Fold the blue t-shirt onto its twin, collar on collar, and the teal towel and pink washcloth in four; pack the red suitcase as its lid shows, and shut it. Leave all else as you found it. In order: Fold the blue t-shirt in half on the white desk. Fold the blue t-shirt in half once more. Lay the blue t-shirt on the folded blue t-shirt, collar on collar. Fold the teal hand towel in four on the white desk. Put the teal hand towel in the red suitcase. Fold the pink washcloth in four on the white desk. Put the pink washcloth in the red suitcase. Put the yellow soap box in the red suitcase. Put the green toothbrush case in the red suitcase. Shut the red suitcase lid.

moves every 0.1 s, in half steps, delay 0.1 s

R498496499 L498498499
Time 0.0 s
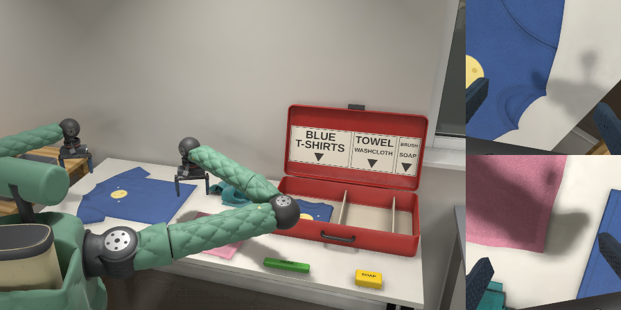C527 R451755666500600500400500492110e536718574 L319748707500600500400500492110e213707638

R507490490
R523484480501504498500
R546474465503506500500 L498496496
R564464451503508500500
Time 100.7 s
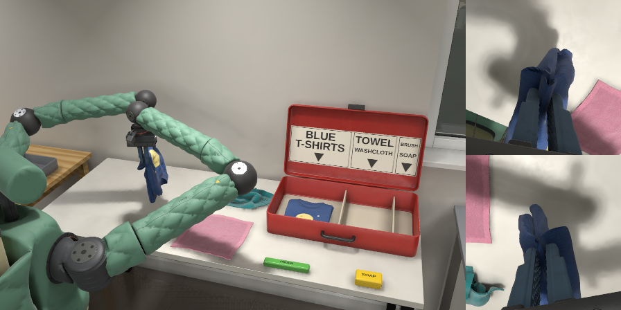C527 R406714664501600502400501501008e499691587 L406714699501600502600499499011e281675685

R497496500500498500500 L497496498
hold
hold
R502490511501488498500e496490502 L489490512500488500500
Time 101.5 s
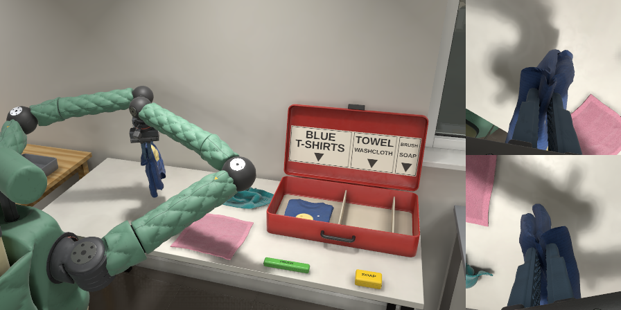C527 R409711670502600503401503483008e498687587 L403711704501600504599498517010e277673685

R512486537502470497500e490510523 L477484528502468497500
R510486537502470497500 L476486525502470497500
R508486539504470495500 L475488524504470498500
R508488539505470496500 L476490522505470496500
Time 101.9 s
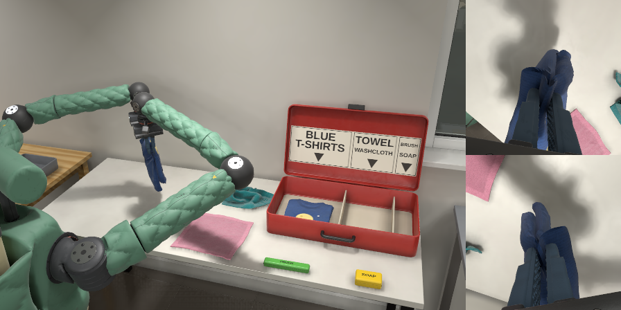C527 R412709678503600505407504463008e496687591 L398708710502600506593496537010e273671684

R508490539505470496500 L479490522504470495500
R510490540502470497500 L479490522502470497500e494498498
R508490539502470497500 L476490522502468497500
R507490540504470495500 L478490519504468498500
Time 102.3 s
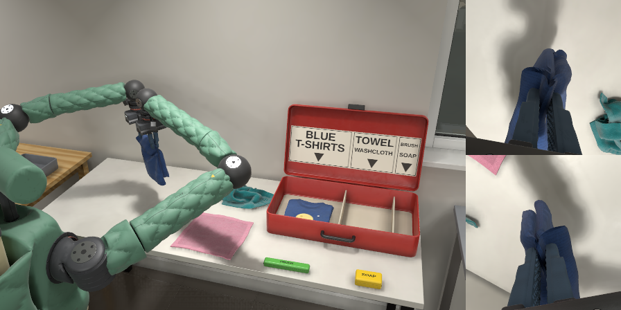C527 R414707687503600508417507444008e494689595 L394707715503600509582493556010e269669683

R506492539504470495500e485504524 L480490517504470495500
R507492540504470495500 L481492516504470495500
R507492540504470495500 L482494514502470494500
R506494539504470495500 L484494511502470494500e500500500
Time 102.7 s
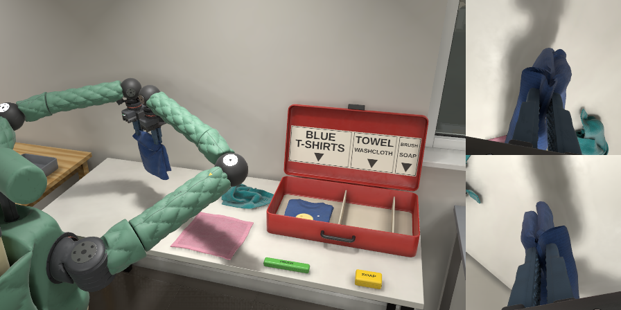C527 R416706695504599511431511428008e491689598 L390706719504599512568489572010e266668682

R506494539505470494500 L484492511504470495500
R506494539505470494500 L486492509504470495500
R506492539502470494500 L486494509502470494500
R504494541502470494500 L486496509502470494500
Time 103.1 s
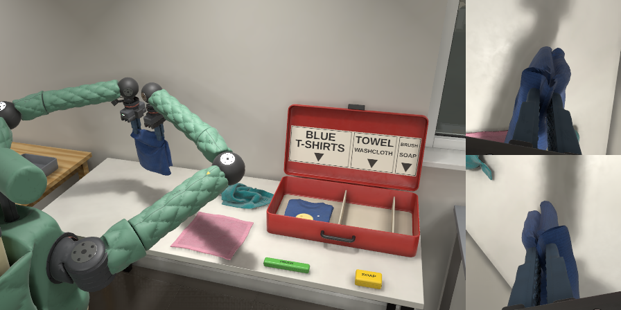C527 R418705704505599514449515415008e488690602 L388705722505599515551485585010e263666681

R506496539504472495500 L486494509502472494500
R506496532504476495500e484504521 L487494508502476497500e504500501
R502496521502482497500 L489494504501482498500e506500502
R499494512 L494494501501490498500e509504504
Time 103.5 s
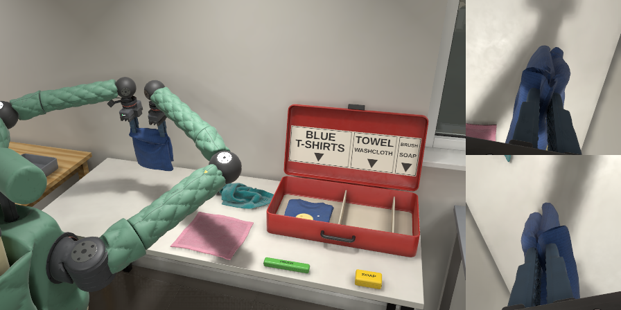C527 R419705712506598516466517408008e486689605 L386705724505599517534483593010e261665681

hold
hold
hold
hold
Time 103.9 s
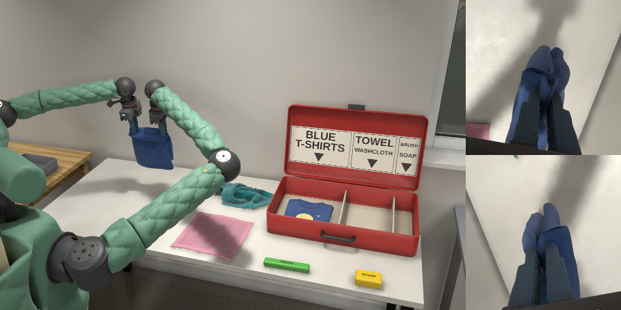C527 R419705713505598517468518407007e486689605 L386705724505598517531482593010e261664681

hold
hold
R498496496
hold
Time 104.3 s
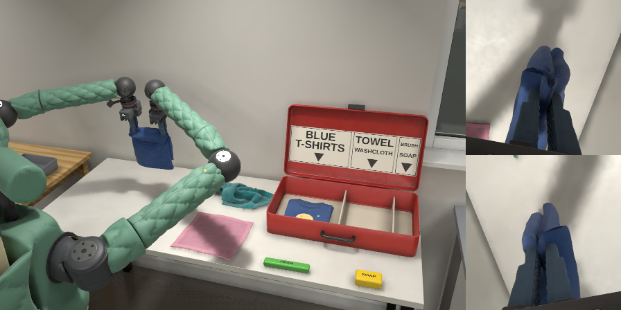C527 R419705713505598517468518407007e486689605 L386705724505598517531482593010e261664681

R498496496
hold
hold
hold
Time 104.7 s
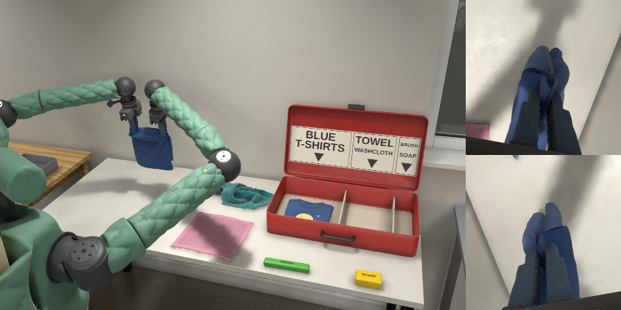C527 R419705712505598517468518407007e486689605 L386705724505598517531482593010e261664681

hold
hold
hold
hold
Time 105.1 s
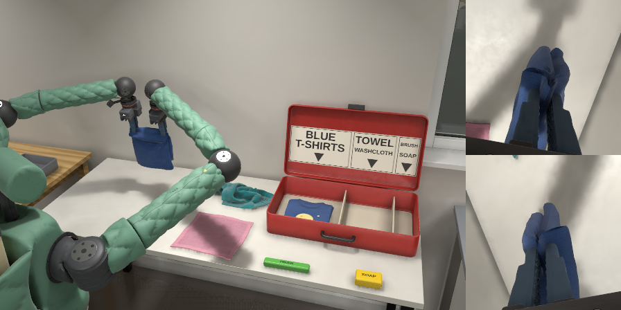C527 R420705712505598517468518407007e486689605 L386705724505598517531482593010e261664681

hold
hold
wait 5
B500498499
B500494499
